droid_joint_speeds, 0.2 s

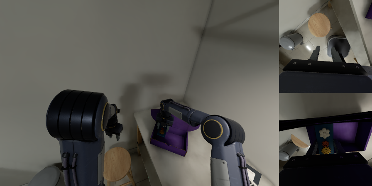R joints -20 63 9 62 -28 68 43, 565 27 114, -1 -1 -100, -6 -100 1, 54. L joints -51 28 -76 118 10 47 -28, 363 299 167, -1 1 -100, 0 -100 -1, 40. Torso joints 530. Base. Camera 57 30 761, 78 27 -57, 33 -95 0

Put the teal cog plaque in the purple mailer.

[-0.03, 0.06, 0.00, -0.07, 0.00, 0.01, 0.01, 0.63, 0.00, 0.00, 0.00, 0.00, 0.00, 0.00, 0.00, 0.64, 0.000, 0.000, 0.000, 0.00]
